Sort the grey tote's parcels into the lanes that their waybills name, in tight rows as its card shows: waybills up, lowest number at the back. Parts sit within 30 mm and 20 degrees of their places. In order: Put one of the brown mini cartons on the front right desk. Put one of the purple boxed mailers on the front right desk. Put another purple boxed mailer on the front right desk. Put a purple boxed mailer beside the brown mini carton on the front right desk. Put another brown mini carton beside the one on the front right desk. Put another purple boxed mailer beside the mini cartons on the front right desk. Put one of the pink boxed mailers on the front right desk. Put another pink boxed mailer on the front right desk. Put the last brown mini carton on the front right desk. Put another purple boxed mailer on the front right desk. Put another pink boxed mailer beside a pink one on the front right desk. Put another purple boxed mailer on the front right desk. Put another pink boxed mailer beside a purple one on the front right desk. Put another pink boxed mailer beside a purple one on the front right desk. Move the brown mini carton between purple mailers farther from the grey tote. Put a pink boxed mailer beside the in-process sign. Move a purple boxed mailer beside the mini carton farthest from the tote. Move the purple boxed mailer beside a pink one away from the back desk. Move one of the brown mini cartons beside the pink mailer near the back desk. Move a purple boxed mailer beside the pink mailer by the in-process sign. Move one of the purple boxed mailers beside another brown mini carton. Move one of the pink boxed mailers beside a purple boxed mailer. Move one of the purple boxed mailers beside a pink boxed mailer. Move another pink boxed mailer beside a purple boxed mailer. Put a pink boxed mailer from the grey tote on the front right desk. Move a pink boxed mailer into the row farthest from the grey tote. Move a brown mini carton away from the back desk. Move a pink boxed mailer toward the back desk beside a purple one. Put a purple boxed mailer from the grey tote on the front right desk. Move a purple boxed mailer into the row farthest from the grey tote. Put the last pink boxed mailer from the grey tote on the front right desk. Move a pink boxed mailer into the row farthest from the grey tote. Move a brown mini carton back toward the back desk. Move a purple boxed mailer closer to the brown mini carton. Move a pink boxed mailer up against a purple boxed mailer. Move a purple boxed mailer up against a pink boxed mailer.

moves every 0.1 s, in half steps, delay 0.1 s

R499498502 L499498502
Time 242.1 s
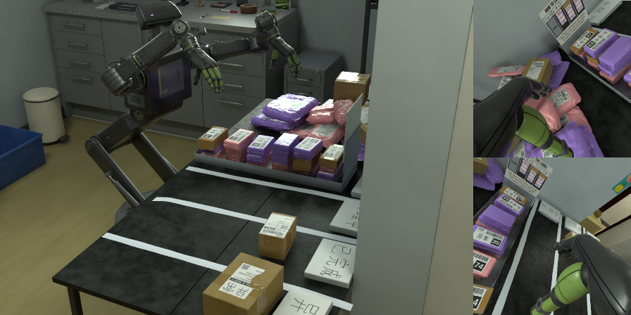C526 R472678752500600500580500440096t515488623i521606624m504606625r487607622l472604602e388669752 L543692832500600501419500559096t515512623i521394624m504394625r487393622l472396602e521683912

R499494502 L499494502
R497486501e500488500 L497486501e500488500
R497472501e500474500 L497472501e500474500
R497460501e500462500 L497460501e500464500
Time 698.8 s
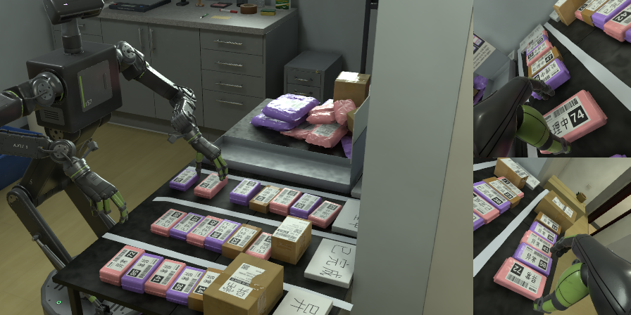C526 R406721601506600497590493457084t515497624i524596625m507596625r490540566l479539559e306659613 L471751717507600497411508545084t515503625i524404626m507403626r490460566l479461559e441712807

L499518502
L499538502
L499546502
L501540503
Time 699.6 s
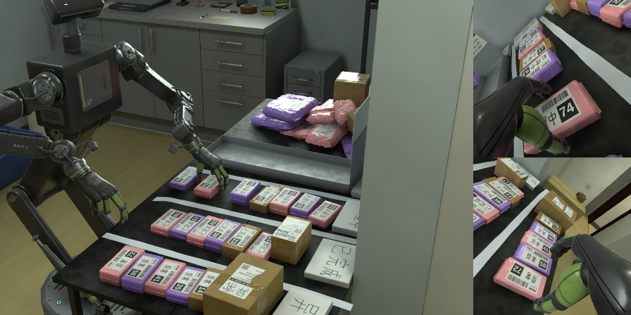C526 R406721601506600497590493457084t515497624i524596625m507596625r490540566l479539559e306659613 L471761717507600497411507545084t515503625i524404626m507403626r490460566l479461559e438715807

L499498502
hold
Lt500497500i500503500m500504500
hold
Lt500498499i500503499m500504499
Lt500498499i500503499m500504499
Lt500497500i500504500m500505500
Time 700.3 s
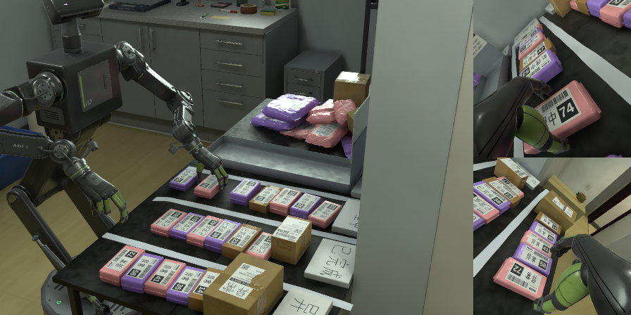C526 R406721601506600497590493457084t515497624i524596625m507596625r490540566l479539559e306659613 L471761717507600497411507545075t515499624i524409625m507409625r490460566l479461559e438715807

Lt500495500i500506500m500505500
Lt500495500i500506500m500505500
Li500505500m500505500
Lt500501500i500500501m500501500
Lt500487500i499506500m500505499r500500499l500500499
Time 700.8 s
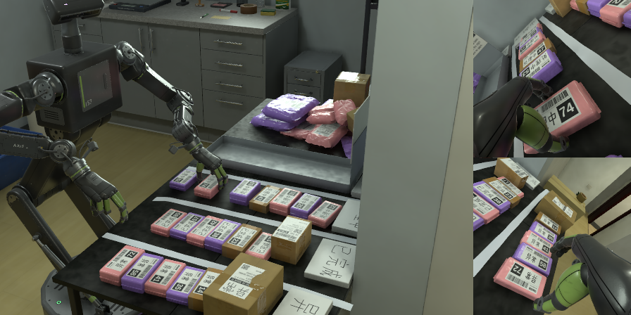C526 R406721601506600497590493457084t515497624i524596625m507596625r490540566l479539559e306659613 L472761717507600497411507545068t515497624i524413626m507414625r490460566l479461559e438715807

Lt501473498i499512499m499510498r500500497l500500497
Lt502463495i499518498m499515497l501500497
Lt502465495r500500497
Lt502464494i499519498m500517497r500500497l501499498
L504488499500498500500l500500498e510492497
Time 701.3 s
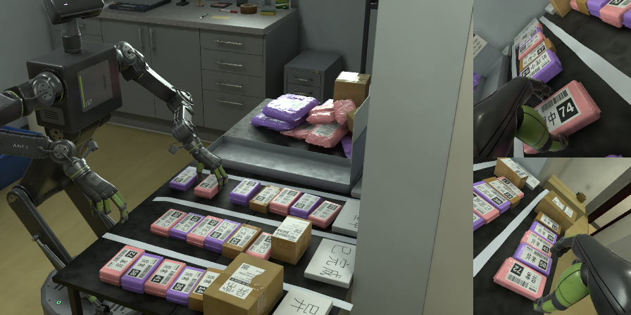C526 R406721601506600497590493457084t515497624i524596625m507596625r490540566l479539559e306659613 L471761717507600497411507545064t515494624i524415625m506414625r491460562l479461556e438715807

L516470495t502465494r500500497l500500498
L531466490r500500497l500500498
L542476483
L537490485500498500500r499499498l500499498
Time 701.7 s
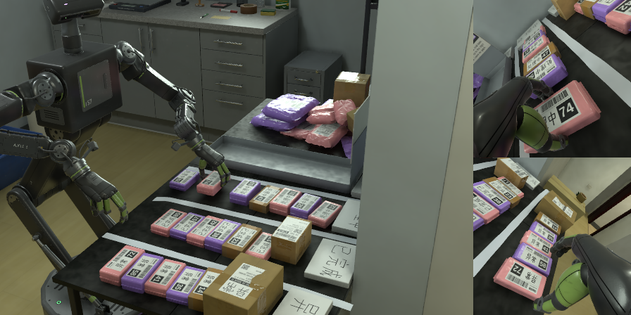C526 R406721601506600497590493457084t515497624i524596625m507596625r490540566l479539559e306659613 L476756715507600497411507544064t515494624i524415625m507414625r491460559l479460554e441712804

L519494494
hold
L499496504498500499500r500499499l500499499
hold
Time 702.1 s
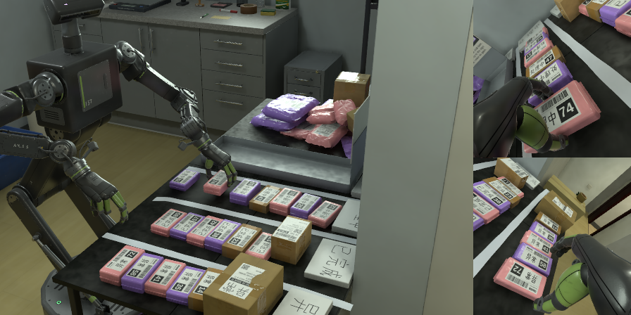C526 R406721602506600497590493457084t515497624i524596625m507596625r490540566l479539559e306659613 L480755714507600497410507543064t515494624i524415625m507414625r490459557l478459552e442712803

L499498502
L503508499t503465494r500499499
L508526496
L514532496
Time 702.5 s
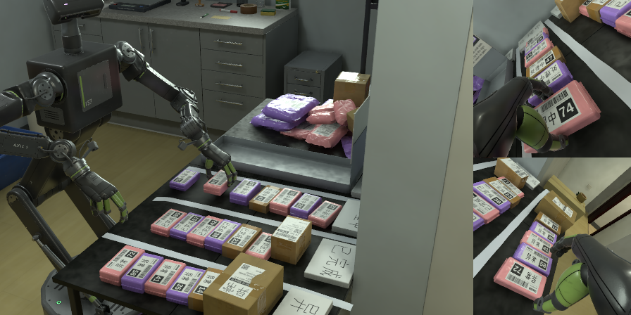C526 R406721602506600497590493457084t515497624i524596625m507596625r490540566l479539559e306659613 L481758713507600497410507543064t515494624i524415625m507414625r490458556l478458551e442713802

L519526494
L516516495
hold
hold
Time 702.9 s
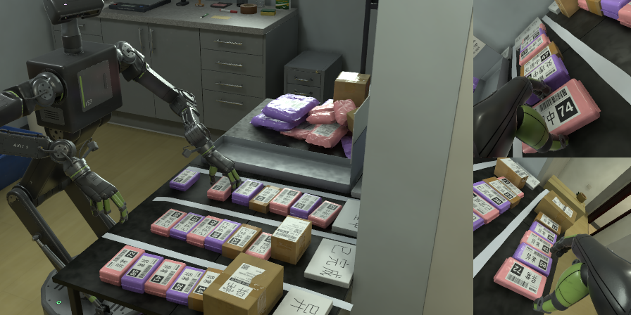C526 R406721602506600497590493457084t515497624i524596625m507596625r490540566l479539559e306659613 L484762712507600497410507543064t515494624i524415625m507415625r490458556l478458551e441714800

hold
L499496502t501482499i499509500m499509499
L499494502t499500500i500501500m500501500
L499492502t500502500i500498500m500498500
L499490502t500504500i500496500m500496500
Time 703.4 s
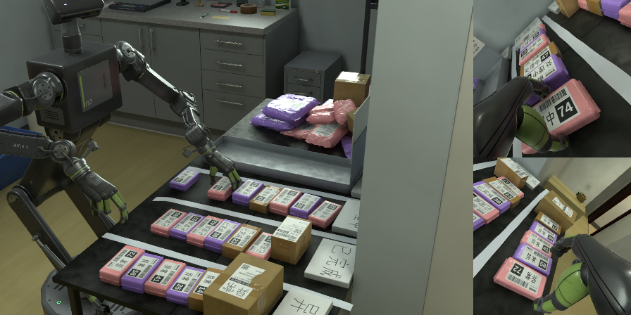C526 R406721602506600497590493457084t515497624i524596625m507596625r490540566l479539559e306659613 L484761712507600497410507543069t515497624i524413625m507413625r490458556l478458551e442714800

L499472502t500508500i500489500m500489500r500501502l500501501
L497448503m500488500r500503503l500502504
L484434509t500504500i500494500m500492500r500501506l500501503e515480512
L464436519m500499500r500501504l501501505e512480519
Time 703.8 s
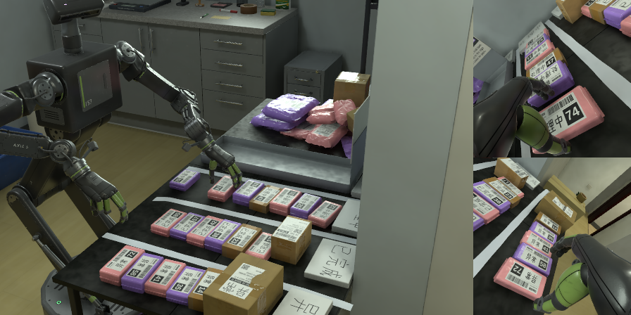C526 R406721601506600497590493457084t515497624i524596625m507596625r490540566l479539559e306659613 L482751713507600497410508543086t515504624i524403625m507402625r490460561l478460555e444711801

L441458530t500499500r500500503l501501504
L420484540t500499500r500500502l501501504
L411498543r500500502l500500502
L411504543r500500502l500500502
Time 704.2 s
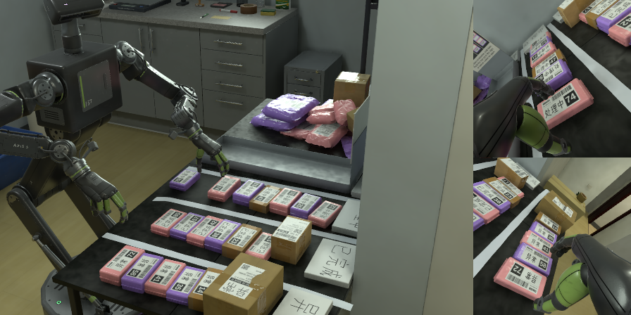C526 R406721602506600497590493457084t515497624i524596625m507596625r490540566l479539559e306659613 L465747721507600496410508543084t515503624i524403626m507403625r490460564l479461559e440711809

L414510542r500500502l500500501e472508539
L418516541r500500502e471508534
L433522536e471510530
L448524527e475510523
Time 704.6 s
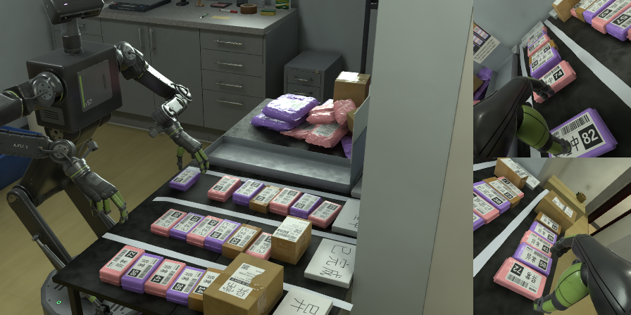C526 R406721602506600497590493457084t515497624i524596625m507596625r490540566l479539559e306659613 L450750728507600496410508543084t515503624i524403626m507403625r490460566l479461560e434713817

L471514515
hold
hold
hold
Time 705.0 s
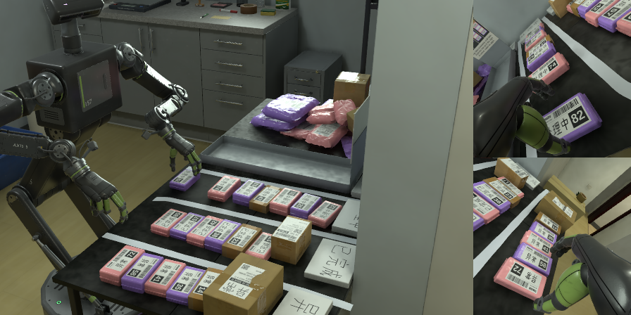C526 R406721602506600497590493457084t515497624i524596625m507596625r490540566l479539559e306659613 L447752730507600497410507543084t515503624i524403626m507403625r490460566l479461560e432714818

hold
L499520502
L499538502
L497544503
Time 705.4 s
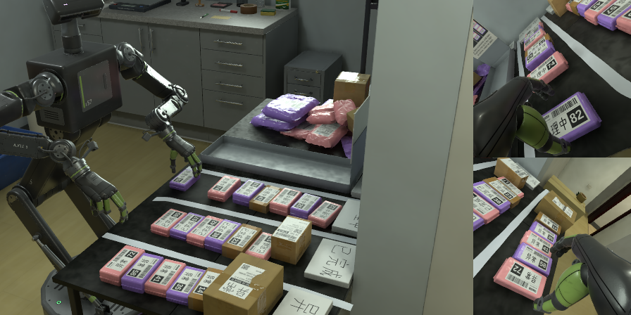C526 R406721602506600497590493457084t515497624i524596625m507596625r490540566l479539559e306659613 L447758730507600497410507543084t515503624i524403626m507403625r490460566l479461560e431715819

L497538503
L499524502
L499508502
hold
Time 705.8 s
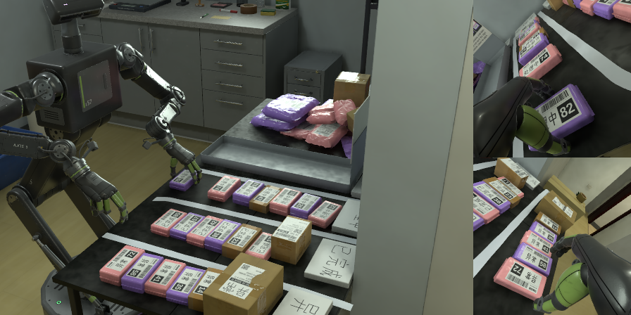C526 R406721602506600497590493457084t515497624i524596625m507596625r490540566l479539559e306659613 L446762730507600497410507543084t515503624i524403626m507403625r490460566l479461560e429716819

hold
Lt500495500i500504500m500505500
hold
Lt500495500i500504500m500505500
Lt500496500i500504500m500505500
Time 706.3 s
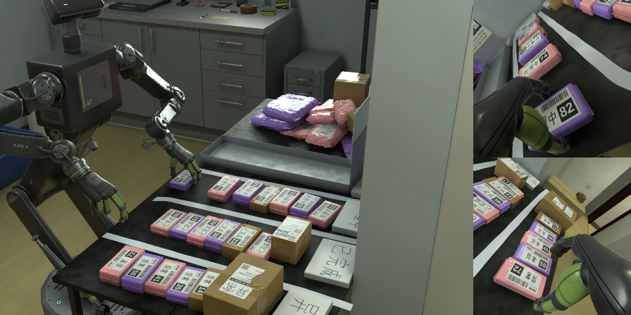C526 R406721602506600497590493457084t515497624i524596625m507596625r490540566l479539559e306659613 L446762730507600497410507543075t515498624i524407626m507408625r490460566l479461560e429716819

Lt500496500i500504500m500505500
Lt500496500i500504500m500505500
Lt500499500i500504500m500505500
Lt500501500i500504500m500501500
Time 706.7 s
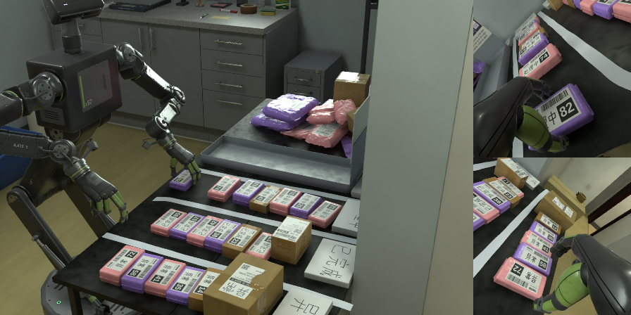C526 R406721602506600497590493457084t515497624i524596625m507596625r490540566l479539559e306659613 L446762730507600497410507543068t515496624i524414625m506413625r490460566l479461560e429716819

Li500504500
Li500505500m500499500
Lt500487500m500506499r500500499l500500499
Lt501473498i499510499m500512498r500500497l501500497
Lt502463495i498515499m499516497
Lm499516497r500500497
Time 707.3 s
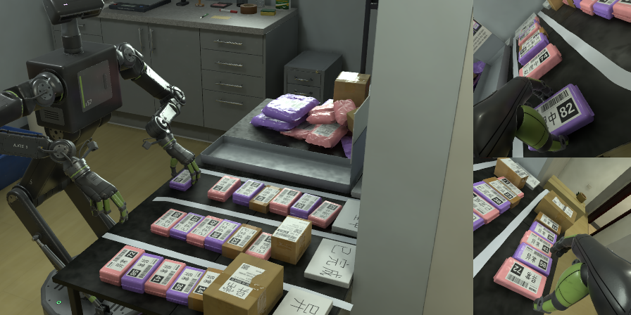C526 R406721602506600497590493457084t515497624i524596625m507596625r490540566l479539559e306659613 L446762730507600497410507543063t515493625i523415625m506415625r490460563l479461557e429716819

L502496501t502465494i499518498m499518497r500500497l501500497
L510480497
L520466492r500500497
L539472484r500500497l500500498
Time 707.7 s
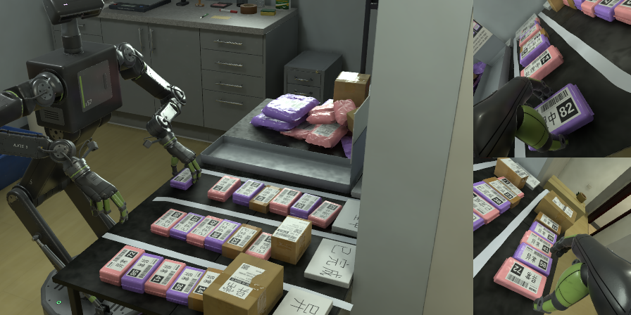C526 R406721602506600497590493457084t515497624i524596625m507596625r490540566l479539559e306659613 L448758729507600497410507543063t515493625i524415625m506415625r491460560l480461555e430715818

L555484475e529488476
L557492475
L547494480r499499499l500499499
L527496490
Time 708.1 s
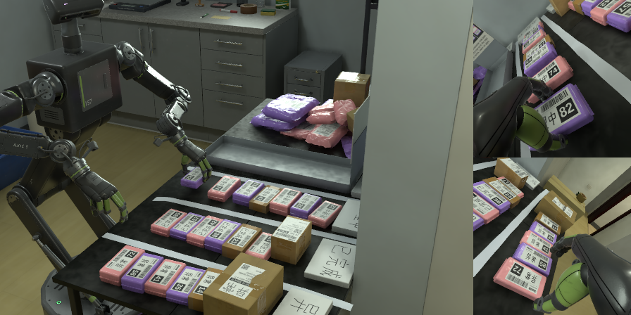C526 R406721601506600497590493457084t515497624i524596625m507596625r490540566l479539559e306659613 L459757723506600497410507543063t515493625i524415625m506415625r490460558l479461553e435714813

hold
Lr500499499l500499499
hold
hold
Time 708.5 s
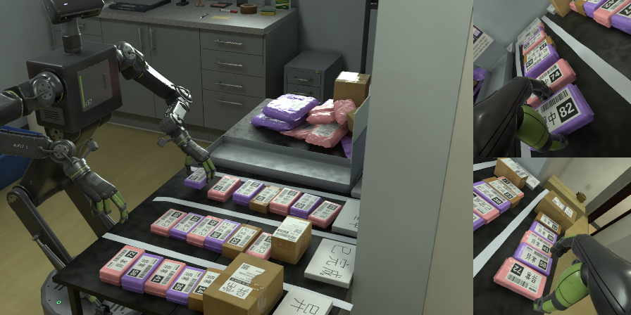C526 R406721602506600497590493457084t515497624i524596625m507596625r490540566l479539559e306659613 L461756723507600497410507543063t515493625i524415625m506415625r490459557l478459552e436714813

Lr500498499l500499499
L502508501
L505524498
L513526494
L525514490
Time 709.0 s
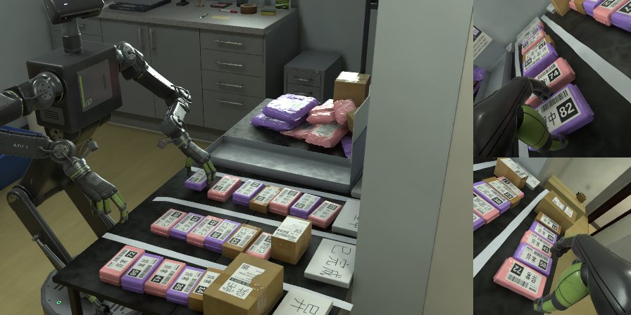C526 R406721602506600497590493457084t515497624i524596625m507596625r490540566l479539559e306659613 L462760722507600497410507543063t515493625i524415625m506415625r490457556l478458551e435715812

L530506487
L527510490
L516510495
hold
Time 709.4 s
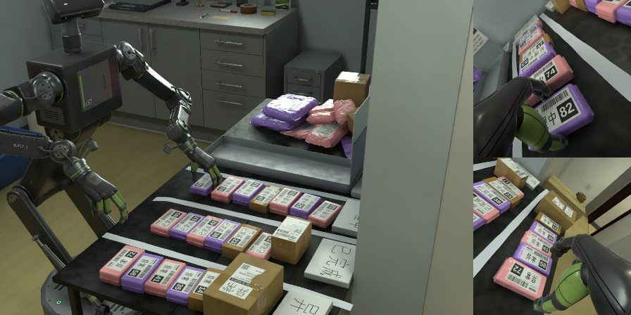C526 R406721602506600497590493457084t515497624i524596625m507596625r490540566l479539559e306659613 L467762720507600497410507543063t515494624i524416625m506416625r490457556l478458551e436715809

hold
hold
L501504503t501472497i499512499m500512498
L501500503t500491500i500504500m500504500
L501498503t500501500i500499500m500499500
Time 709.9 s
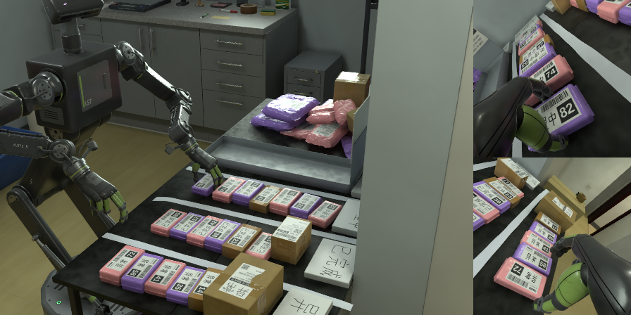C526 R406721602506600497590493457084t515497624i524596625m507596625r490540566l479539559e306659613 L468762719507600497410507543064t515495624i524416625m506416625r490457556l478458551e437715809

L499498502499502497500t500503500i500497500m500497500
L496492505495502490500t500504500i500495500m500495500
L492486506490500480500t500509500i500488500m500487500r500500503l500502504
L489482507486500472500t500506500i500490500m500490500r500501504l500501503e482506521
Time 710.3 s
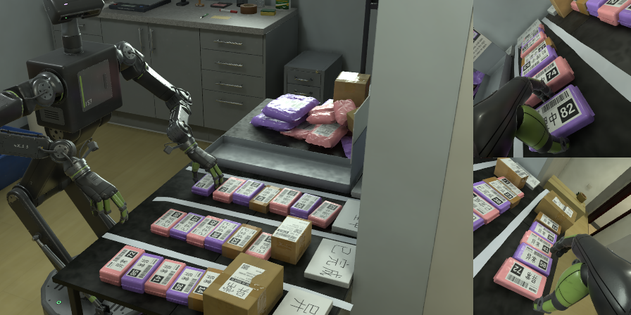C526 R406721602506600497590493457084t515497624i524596625m507596625r490540566l479539559e306659613 L467760720517598492412518543081t515503624i524406626m506406626r490458558l478459553e435715811

L489482507485500469500t500503500i500494500m500494500r500502507l501502506
L491482507485500469500t500499500r500501504l501500503
L492482506486500472500r500499503l500500503
L500486500488500479500t500499500r500500502l500500502
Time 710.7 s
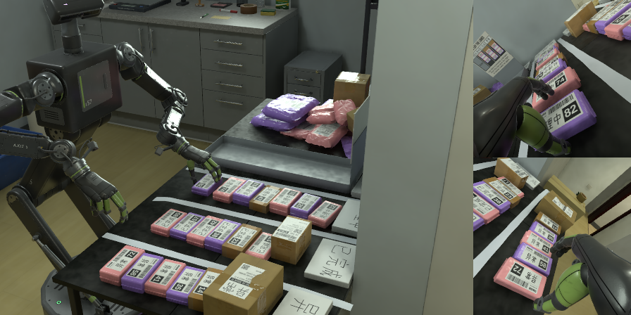C526 R406721602506600497590493457084t515497624i524596625m507596625r490540566l479539559e306659613 L466756720537591482418541540085t515503624i524403625m506403625r490458563l478460557e430717816

L513490494493500485500
L524496491
L527496488r500500502l500500501
L519498494t500499500r500500502
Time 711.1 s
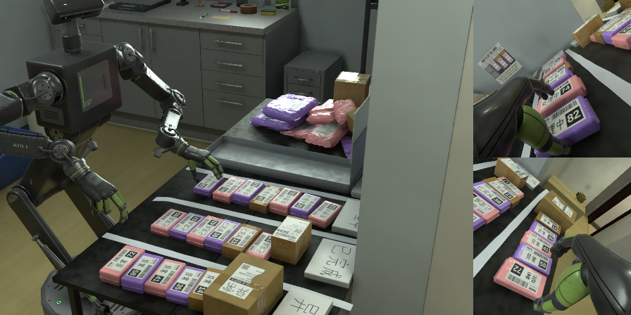C526 R406721602506600497590493457084t515497624i524596625m507596625r490540566l479539559e306659613 L471755718541589480420546539085t515503624i524403625m506403625r490459565l478460558e430718815

Lr500501501
Ll501501501
L499498502
L499496502
L494488504
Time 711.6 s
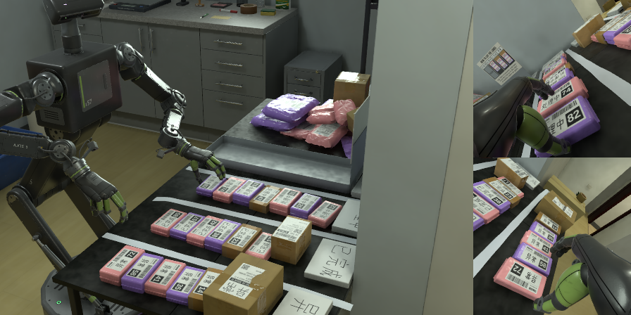C526 R406721602506600497590493457084t515497624i524596625m507596625r490540566l479539559e306659613 L471755718541589480420546539084t515503624i524403625m506403625r490460566l479461560e430718814

L492474506e509490505
L496460505502498507500
L502444501507498517500
L507428498511500523500
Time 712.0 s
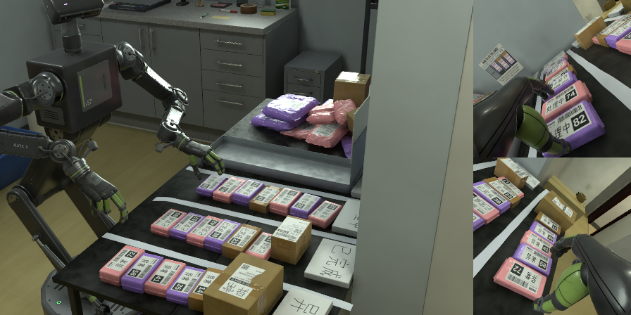C526 R406721602506600497590493457084t515497624i524596625m507596625r490540566l479539559e306659613 L471745718534593484416538540084t515503624i524403625m506403625r490460566l479461560e434715814

L507416498514500528500
L507410498513500530500e557460463
L505410498513500530500e557456456
L505422498512500525500
